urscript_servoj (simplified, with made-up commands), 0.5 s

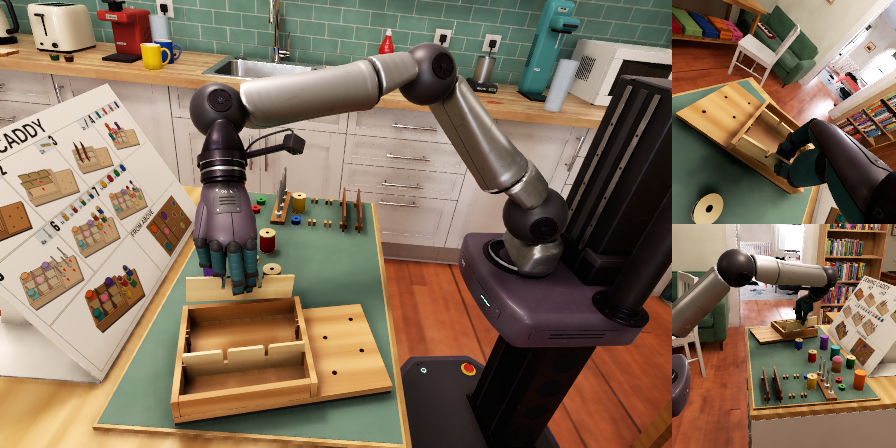R joints 12 48 40 58 12 77 -87, 605 190 943, -1 5 -100, -18 98 6, 0, tips 15 39 125, 23 54 125, 7 54 126, -10 42 57, -22 41 52. Torso joints 546. Base. Camera 551 626 1310, -13 -84 -52, -99 10 10
servoj([0.2124, 0.8464, 0.6933, 1.0115, 0.2046, 1.3463, -1.5177])
rq_move(255)
set_thumb([0.015, 0.039, 0.125])
set_index([0.023, 0.054, 0.125])
set_middle([0.007, 0.054, 0.126])
set_ring([-0.010, 0.042, 0.057])
set_little([-0.022, 0.041, 0.052])
set_torso([0.546])
set_base([0.000, 0.000, 0.0000])

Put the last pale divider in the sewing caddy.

servoj([0.2127, 0.8558, 0.6914, 1.0246, 0.2022, 1.3279, -1.5267])
set_thumb([0.016, 0.048, 0.122])
set_index([0.022, 0.049, 0.123])
set_middle([0.007, 0.050, 0.124])
set_ring([-0.010, 0.042, 0.058])
